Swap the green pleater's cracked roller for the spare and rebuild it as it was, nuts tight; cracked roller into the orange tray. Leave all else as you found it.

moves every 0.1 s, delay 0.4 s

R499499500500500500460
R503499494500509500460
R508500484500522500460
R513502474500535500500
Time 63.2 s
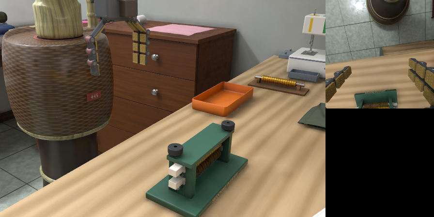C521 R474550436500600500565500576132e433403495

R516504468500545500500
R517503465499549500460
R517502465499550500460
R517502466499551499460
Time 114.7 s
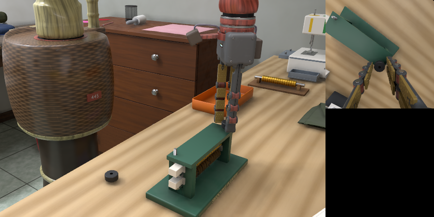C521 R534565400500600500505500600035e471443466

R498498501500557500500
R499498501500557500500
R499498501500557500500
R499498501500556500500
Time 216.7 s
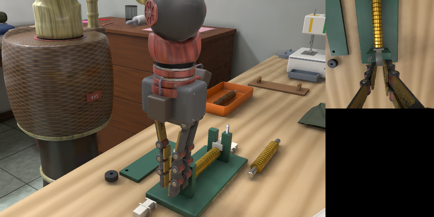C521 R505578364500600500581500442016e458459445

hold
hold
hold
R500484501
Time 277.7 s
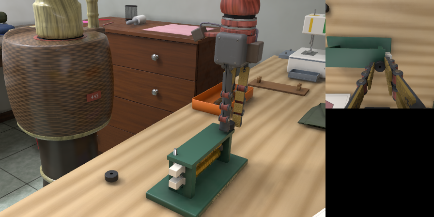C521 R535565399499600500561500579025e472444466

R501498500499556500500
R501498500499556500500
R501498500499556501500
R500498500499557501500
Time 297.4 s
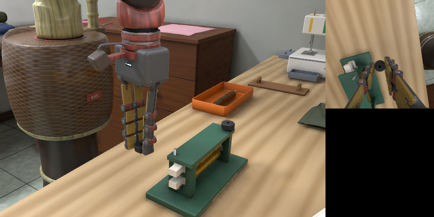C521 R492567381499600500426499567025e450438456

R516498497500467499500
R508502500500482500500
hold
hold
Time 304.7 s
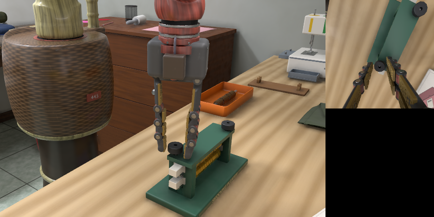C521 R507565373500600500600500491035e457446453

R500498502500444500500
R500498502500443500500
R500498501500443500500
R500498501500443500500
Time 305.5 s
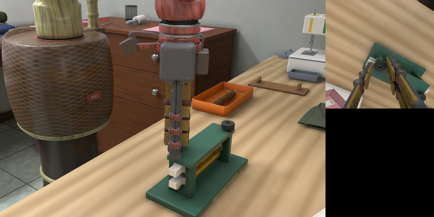C521 R507565373500600500499500600035e457446453

R499498502501443500500
R499498501500444500486
R499498502500444499500
R500498502500447499500
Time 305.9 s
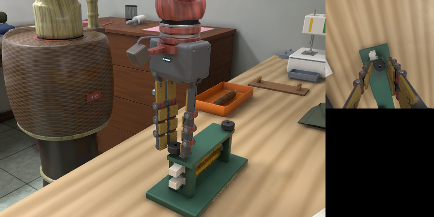C521 R507565373500600500425500566035e457446453

R500498502500466500500
hold
R500498501500498500500
hold
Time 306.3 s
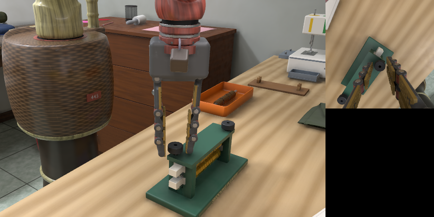C521 R506565374500600500401500489035e457446453

hold
R500498501500500500492
hold
hold
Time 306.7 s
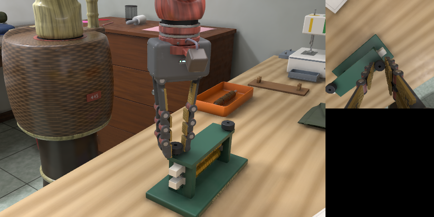C521 R506565374500600500405500469026e457446453

R500498502499524500500
R500498502499547500504
R500498502499556500500
R500498502499556500500
R500498502500556500500
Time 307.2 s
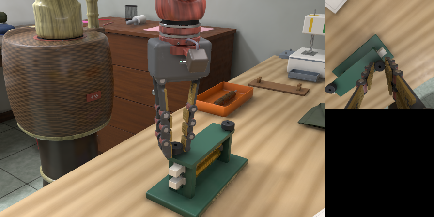C521 R506565373499600500405500469026e457446453

R500498502500557500500
R500498502500557500500
R500498502500557500500
R500498502500557500500
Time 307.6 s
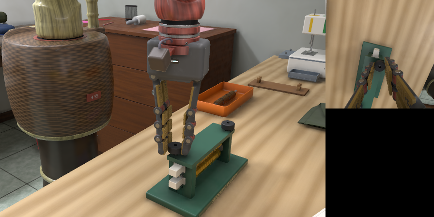C521 R506565373500600500409500542025e457446453

R500498502500557501500
R500498502500556501500
R500498502500556500500
R500498502500557500500
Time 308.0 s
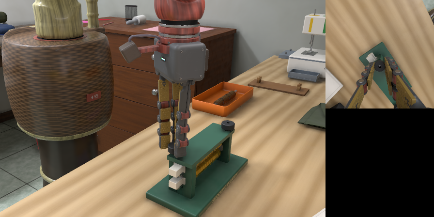C521 R506565373500600500471500596025e457446453

R500498502500557500500
R500499502499557500500
R500499502499557500500
R500499502499556500500
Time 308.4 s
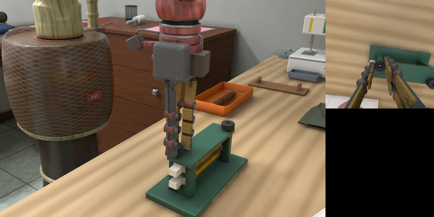C521 R506565373500600500551500586025e457446453

R500499502499556500500
R500499502500557500500
R500499502500557500500
R500499502500557501500
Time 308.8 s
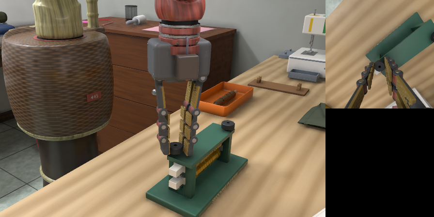C521 R506565373500600500598500519025e457446453

R500499503500557501500
R500499503499556501500
R500499503500556500500
R500499502500557500500
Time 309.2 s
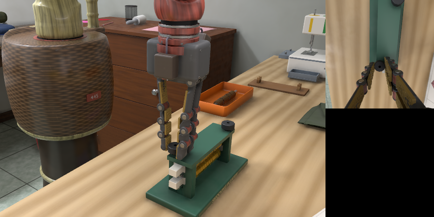C521 R506565373500600500580500440025e457446453

R500499502500557500500
R500499502499557500500
R500499502499553500510
R500499502500535500500
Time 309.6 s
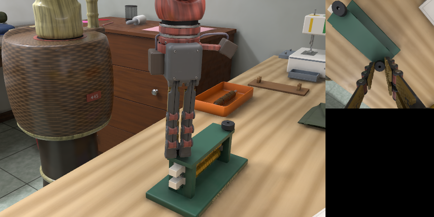C521 R506565373500600500510500400025e457446453

R500499502500512500500
R500499502500482500500
R500499502500457500500
R500498502500445500500
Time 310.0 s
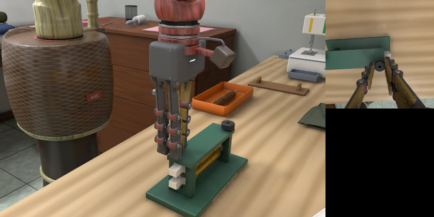C521 R506565373500600500434500425025e457446453

R500497502500443500500
R499497501500443500500
R499498501500443500500
R499498501500443499500
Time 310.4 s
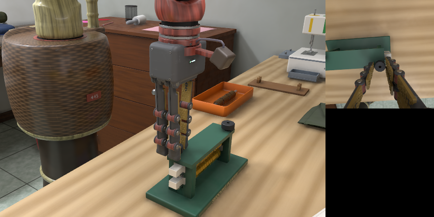C521 R507565374500600500449500414034e457446453

R500498501501443500500
R499498501500444500500
R500498502500444500500
R499498502500443500500
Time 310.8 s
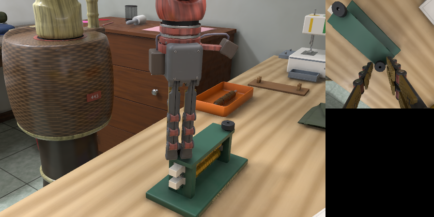C521 R507565374499600500530500405035e457446453

R500498501501443500500
R500498501501443500500
R500498501500443500500
R500498501500444500500
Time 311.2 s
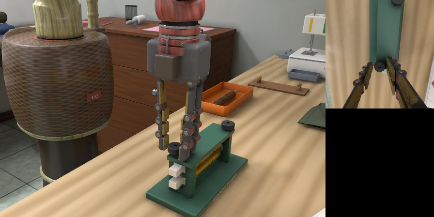C521 R506565374500600500591500458035e457446453

R500498502500444500500
R500498501500443499500
R500498501500443500500
R499498501500443500500
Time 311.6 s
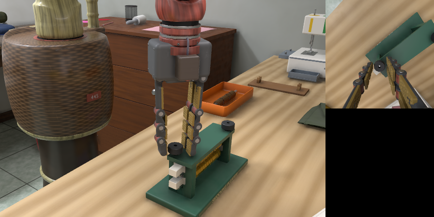C521 R507565373500600500592500540035e457446453

R500498502500443500500
R500498502500444500500
R500498502500444500500
R500498501501443500500
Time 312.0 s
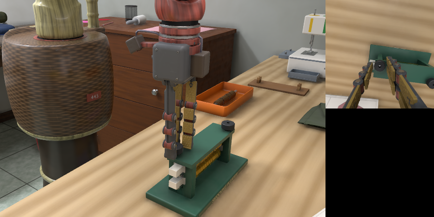C521 R507565373500600500532500595035e457446453

R500498501501443500500
R500499501500444500500
R499498502500444499486
R499498502500443499500
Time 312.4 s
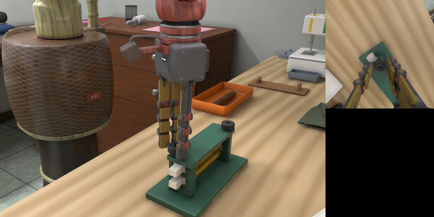C521 R507565373500600500451500587035e457446453

R499498502500447500500
R500498502500466500500
hold
hold
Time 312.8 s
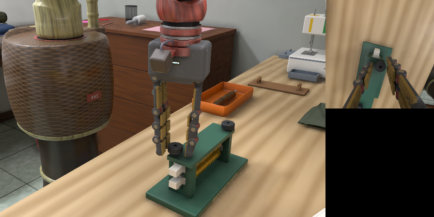C521 R507565373500600500402500522035e457447453

hold
R500498502500500500492
hold
hold
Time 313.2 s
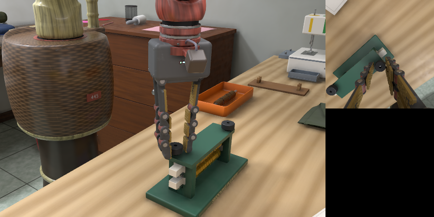C521 R507565373500600500404500471026e457446453

R500498502500500500504
hold
hold
hold
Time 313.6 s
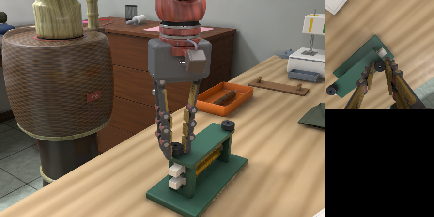C521 R507565373500600500404500471025e457446453

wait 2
R500498502500523500500
R500498502499547500500
R500498502499556500500
R500498503500557500500
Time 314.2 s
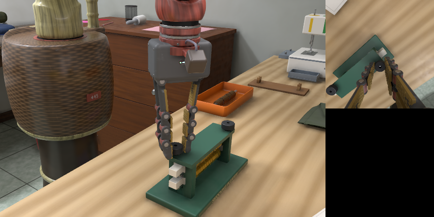C521 R507565373500600500404500471025e457446453

R500498503500557500500
R500498503500557500500
R500498503500557500500
R500498503500557500500
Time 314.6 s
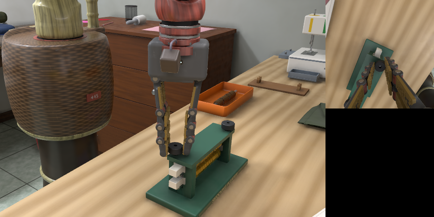C521 R507565373500600499403500524025e457446453

R501498503500557500500
R501499503500557500500
R501499503500557500500
R501499503500557500500
